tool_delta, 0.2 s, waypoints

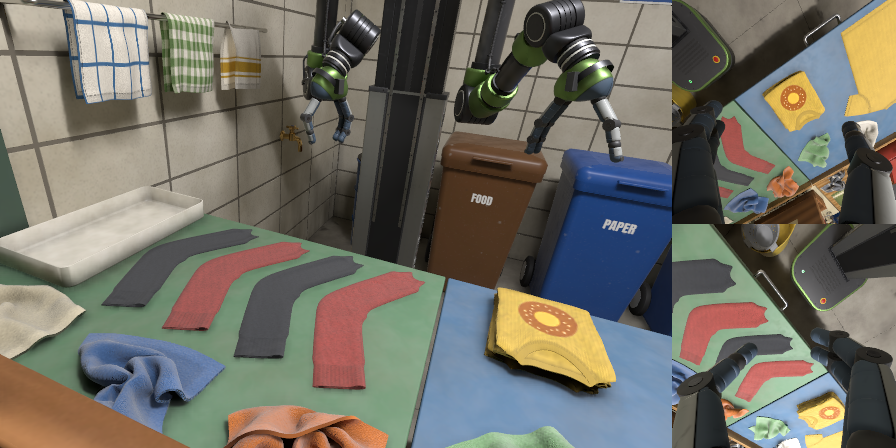R -7 198 902, 0 100 0, 81 0 58, 59, tips 0 -38 145, 12 37 146, -12 37 146. L 447 139 690, 9 99 -14, 50 -17 -85, 126, tips 0 75 145, 12 -74 147, -12 -74 147. Base. Camera 1273, 4 43 90, 100 -8 0

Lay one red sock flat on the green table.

R501501500500500500501t500500500i500501500m500501500 L501499499500500500500 B540485490
